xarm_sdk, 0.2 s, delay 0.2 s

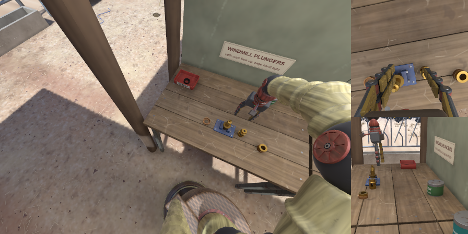R 562 275 1035, 9 4 -100, 29 -96 -1, 68. Base. Camera 19 244 1715, 30 36 -88, 76 -65 0
arm.set_servo_cartesian([562.2, 275.2, 1034.9, -179.2, -5.6, 16.5])
arm.set_gripper_position(439)
base.move(0.0, 0.0, 0.0)

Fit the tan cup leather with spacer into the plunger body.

arm.set_servo_cartesian([563.6, 153.4, 1037.6, -179.9, -1.9, 11.3])
base.move(0.1, 0.0, 0.0)
